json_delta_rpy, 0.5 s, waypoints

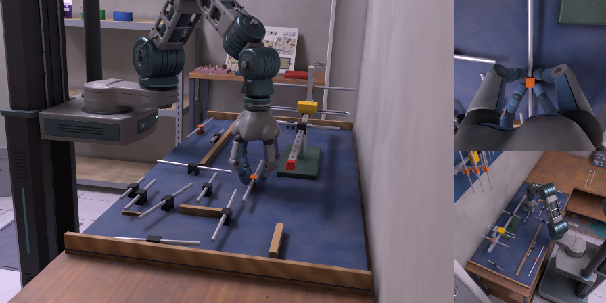R 544 -272 43, 0 0 -100, 71 -71 0, 24, tips 0 -21 157, 21 0 157, 0 22 157, -22 0 157. Base. Camera 696 -1388 445, -18 94 -29, 98 20 3

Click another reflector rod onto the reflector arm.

{"arm": {"position": {"x": -11.2, "y": 54.6, "z": 62.7}, "rotation": {"roll": -0.2, "pitch": 0.3, "yaw": 14.9}, "grip": 0.04, "thumb": {"thumb_x": 0.0, "thumb_y": 7.6, "thumb_z": -3.1}, "index": {"index_x": -11.4, "index_y": 0.0, "index_z": -5.3}, "middle": {"middle_x": 0.0, "middle_y": -11.8, "middle_z": -5.2}, "ring": {"ring_x": 12.3, "ring_y": 0.0, "ring_z": -5.5}}, "base": {"forward": -0.1, "left": 0.0, "turn_left": 0.0}}
